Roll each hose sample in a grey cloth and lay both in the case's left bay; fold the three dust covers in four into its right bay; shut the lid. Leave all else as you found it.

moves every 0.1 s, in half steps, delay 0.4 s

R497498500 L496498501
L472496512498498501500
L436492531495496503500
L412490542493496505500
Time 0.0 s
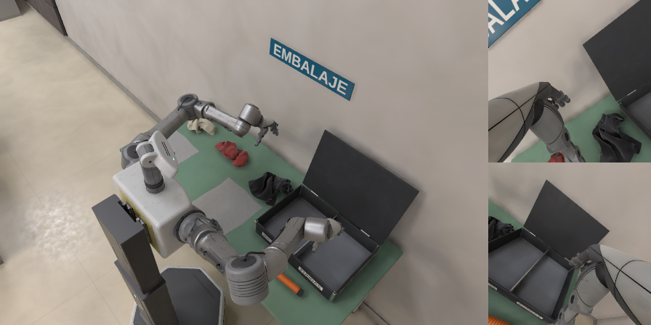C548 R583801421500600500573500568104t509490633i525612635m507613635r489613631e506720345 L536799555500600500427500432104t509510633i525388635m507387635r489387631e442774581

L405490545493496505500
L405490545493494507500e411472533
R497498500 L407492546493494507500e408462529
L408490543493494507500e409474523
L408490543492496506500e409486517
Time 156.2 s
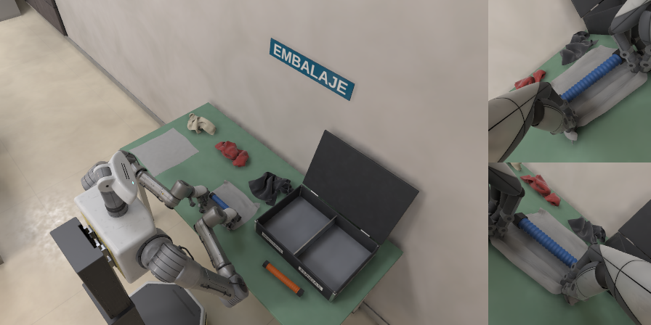C548 R490894497500600500566500575000t517542635i525553635m506553636r489551631e497860394 L456894528500600501425501433000t519450634i527445636m506456632r489448632e356838549

R503486500t504533485 L503486500t503474487
R500494500t504533485 Lt499504501i498501500m501490504r500496500
Rt504533485
Rt504533485
Rt504533485 Lt499503500i499502499m500492503
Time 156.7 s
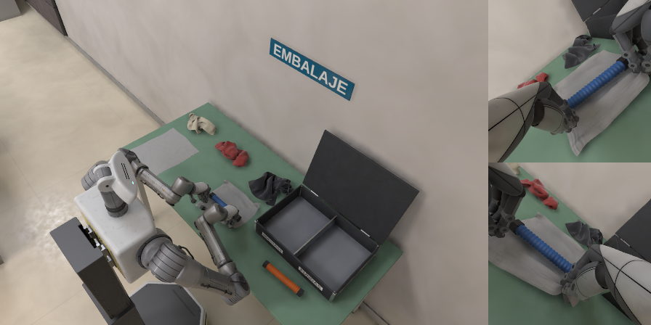C548 R491890498500600500566500575000t517542635i525553635m506553636r489551631e498859395 L457890529501600500425501433000t519450634i527445636m506456632r489448632e358836551

Rt504533485
Rt504533485
R499500498t504533485 Lt500500499i499503499
Rt504533485 Lt500498499i499503499m500496502
Rt504533485 Li499503499
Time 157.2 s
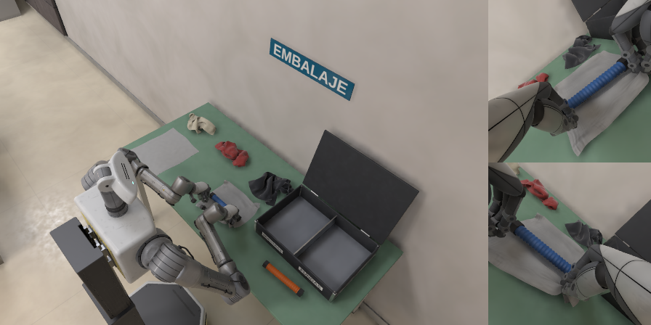C548 R491890498500600500566500575000t517542635i525553635m506553636r489551631e498858395 L457890529501600501425501433000t518452634i526443636m506451633r489445632e358836551

Rt504533485 Lt501496499i499503499
Rt504533485 Lm500501500
Rt504533485 Lt500498499i500502499m500499500r500499500
Rt504533485 L498500497t499506500i501494500m501492501r500492501
Rt504533485 L497500495t497519500i501483501m501483501r500484500
Rt504533485 L497500495t496525500i501478500m500480500r500481500
Rt504533485 L497502495i500481500m500485500r500487499
Rt504533485 L494502495i499490499m500489500r500489500
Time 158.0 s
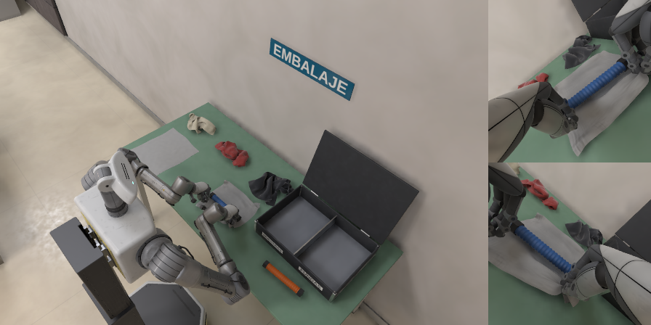C548 R491890498500600500566500575000t517542635i525553635m506553636r489551631e498859395 L457890529501600501425501433000t518454634i526443636m506445635r489443632e358836551

Rt504533485 L494502495
Rt504533485 Lt500500501r500496500
Rt504533485 L497500495500498500500i499500500
Rt504533485
Rt504533485 L499502496500500500500t500499500
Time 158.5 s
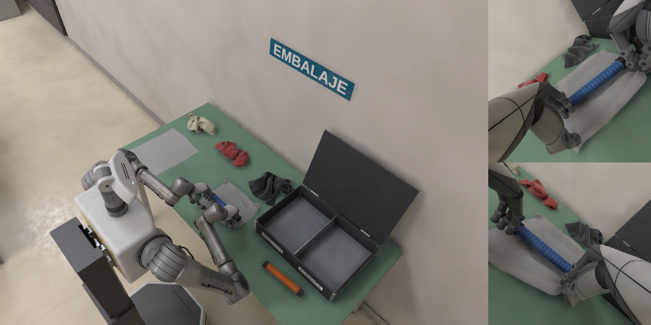C548 R491890498500600500566500575000t517542635i525553635m506553636r489551631e498859395 L456890528501600501425501433042t514479634i526420636m506422636r489421632e357837550

Rt504533485 L499508498
Rt504533485 L499512498e503498500
Rt504533485 L499514498
Rt504533485 L500514500
Rt504533485 L499514498
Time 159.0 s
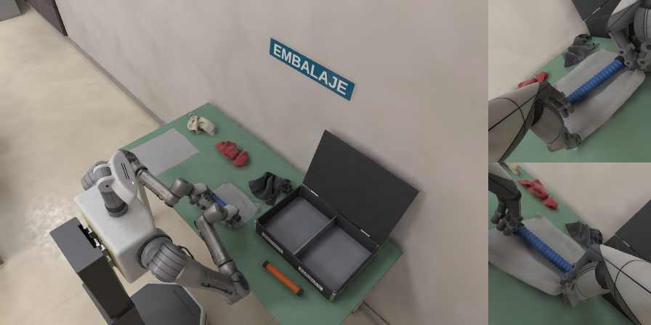C548 R491890498500600500566500575000t517542635i525553635m506553636r489551631e498859395 L456892528500600500426501433041t514478635i525420636m506421636r489420631e356837550

Rt504533485 L500512497
Rt504533485 L500506497
Rt504533485
Rt504533485
Rt504533485
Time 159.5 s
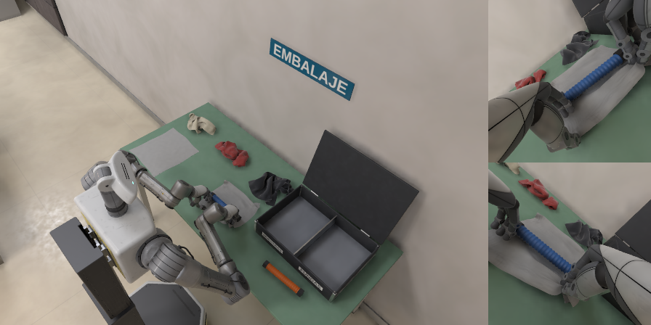C548 R491890498500600500566500575000t517542635i525553635m506553636r489551631e498858395 L456896528501600500426501433041t514478634i525420636m506421636r489420631e356838549

Rt504533485 L499500498
Rt504533485 L499502498
Rt504533485 L499504498
Rt504533485 L499506498
Rt504533485 L499506498
Rt504533485
Rt504533485 Lm500499500
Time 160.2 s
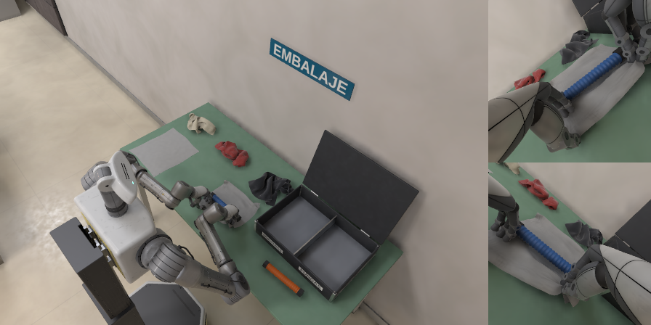C548 R491890498500600500566500575000t517542635i525553635m506553636r489551631e498858395 L456897528501600500426501433041t514478634i525420636m506421636r489420631e356839548

Rt504533485 L499506498
Rt504533485 Li500501500
Rt504533485
Rt504533485 Lm500499500
Rt504533485
Rt504533485 Lt500500499i500500499
Rt504533485 Lt500497500i500503500m500502500r500503500
Rt504533485 Lt501495500i500505500m500505500r500505500
Rt504533485 Lt501496500i500504500r500505500
Rt504533485 L499504498t501495500i500505500m500505500r500505500
Rt504533485 L499504498t501494500i500505500m500505500r500505500
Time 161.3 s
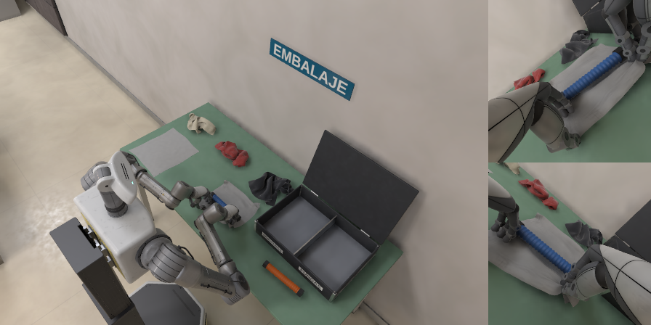C548 R491890498500600500566500575000t517542635i525553635m506553636r489551631e498858395 L456897528501600500426501433042t514478634i525421635m506420635r489420631e356839548

Rt504533485 Lm500505500r500505500
Rt504533485 Lt501494500i500505500m500505500r500505500
Rt504533485 Lt501493500i500505500m500505500r500505500
Rt504533485 Li500505500m500505500r500505500
Rt504533485 Lt501492500i500506500m500505500r500505500
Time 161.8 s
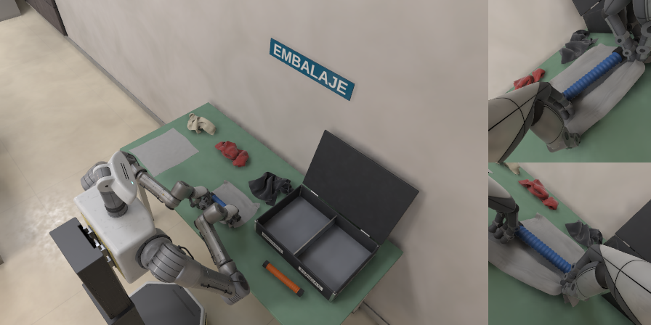C548 R491890498500600500566500575000t517542635i525553635m506553636r489551631e498858395 L456897528500600500426500433033t514476634i525427635m506427635r489428631e356839548

Rt504533485 Lt502491499i500506500m500505500r500505500
Rt504533485 Lt502490499i500506500m500505500r500505500
Rt504533485 L500504500t502490499i500506500m500505500r500506500
Rt504533485 Li500506500m500505500r500506500
Rt504533485 Lt501494500i500506500m500505500r500506500
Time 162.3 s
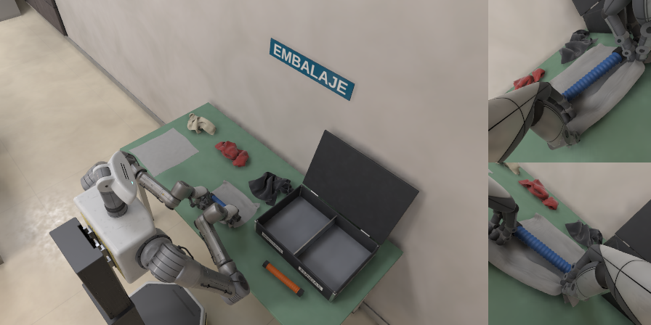C548 R491890498500600500566500575000t517542635i525553635m506553636r489551631e498858395 L456897528500600500426500433023t514474635i525435636m506435635r489436632e356839549

Rt504533485 L498504497t501495500i500506500m500505500r500506500
Rt504533485 Lt501494500i500507499m500506500r500505500
Rt504533485 L498506497t501493500m500506500
Rt504533485 Lt501493500
Rt504533485 L499506498t501494499i499501500m500502499
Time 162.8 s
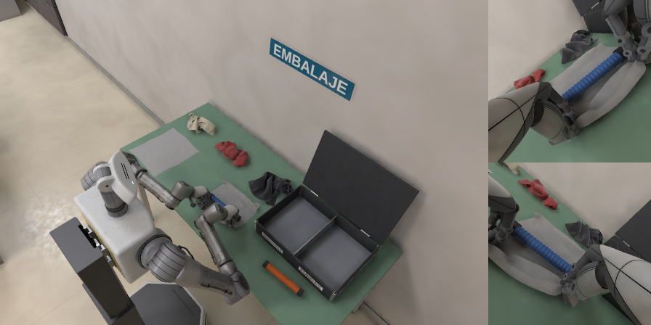C548 R491890498500600500566500575000t517542635i525553635m506553636r489551631e498858395 L456897528501600500426501433005t516464635i525443636m506442636r489444632e356839548

Rt504533485 Lt502482494i497508497m499506497
Rt504533485 L499506498t503472489i496514494m499510495
Rt504533485 L499504498t504466485i495517492m499512494
Rt504533485 Lt504467485
Rt504533485 Lt504467486i493513494
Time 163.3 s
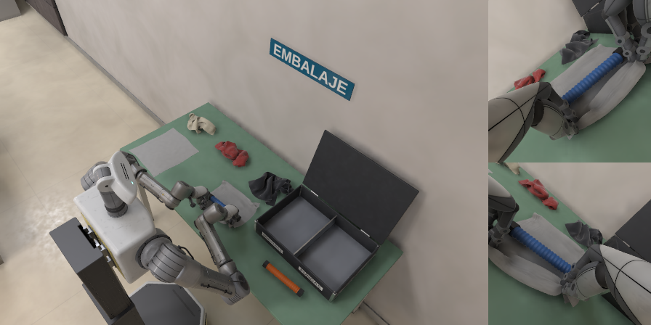C548 R491890498500600500566500575000t517542635i525553635m506553636r489551631e498858395 L456897528501600500426501433000t516461636i525447635m507446637r489448632e356839548

Rt504533485 Lt504468486i494514493
Rt504533485 Lt504468486
Rt504533485 Lt504468486i494515493
Rt504533485 Lt504468486
Rt504533485 Lt504468486
Rt504533485 L500496500t504468486
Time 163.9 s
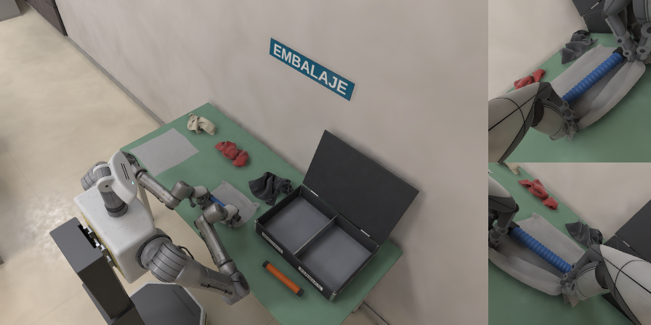C548 R491890498500600500566500575000t517542635i525553635m506553636r489551631e498858395 L456897528501600500426501433000t517459635i526448635m507447636r489448632e356839548

Rt504533485 L500490500t504468486
Rt504533485 L503486500t504468486
Rt504533485 L504482502t504468486
Rt504533485 L504480502t504468486
Rt504533485 L503480500t504468486
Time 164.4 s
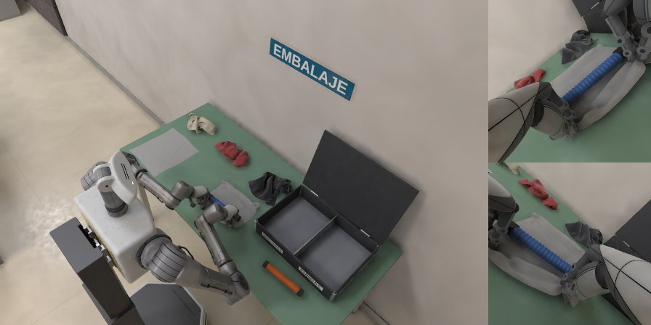C548 R491890498500600500566500575000t517542635i525553635m506553636r489551631e498858395 L456896528500600500426501433000t517459635i526449635m507447636r489448632e356839549

Rt504533485 L503480500t504468486
Rt504533485 L504480502t504468486
Rt504533485 L503484500t504468486
Rt504533485 L502492499t504468486
Rt504533485 Lt504468486
